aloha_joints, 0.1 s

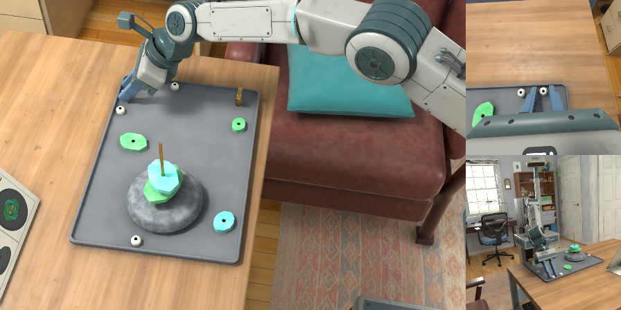R joints 18 64 -5 53 32 35 134, 832 -232 903, 57 4 -82, 8 -100 1, 23. Torso joints 520. Camera 526 542 1747, 7 -61 -79, -98 -17 4
[0.321, 1.114, -0.086, 0.920, 0.556, 0.605, 2.337, 0.21, 0.520]

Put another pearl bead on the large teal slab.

[0.327, 1.116, -0.078, 0.918, 0.560, 0.607, 2.332, 0.00, 0.520]
